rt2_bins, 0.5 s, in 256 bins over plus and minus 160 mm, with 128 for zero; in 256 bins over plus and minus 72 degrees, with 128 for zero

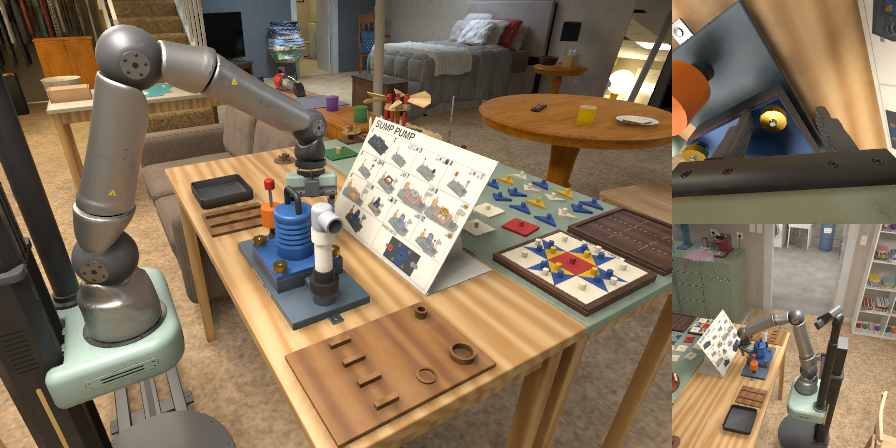R 471 -44 81, -6 -14 -99, 92 -40 0, 70. Base. Camera 105 -836 542, 42 78 -47, 88 -48 -1

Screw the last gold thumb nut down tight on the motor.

0 120 132 128 128 128 166 93 128 128 128
